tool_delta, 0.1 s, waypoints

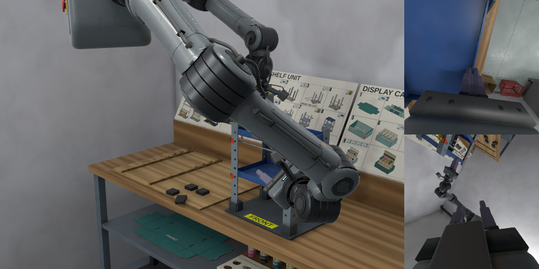R 148 414 1127, -30 0 95, -70 68 -22, 38. L 162 466 1559, 1 100 -1, -75 0 -66, 3. Base. Camera 754, 0 28 96, 100 1 0

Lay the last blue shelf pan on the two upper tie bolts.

R501501500500500499500 L501500500502498501497 B500500500
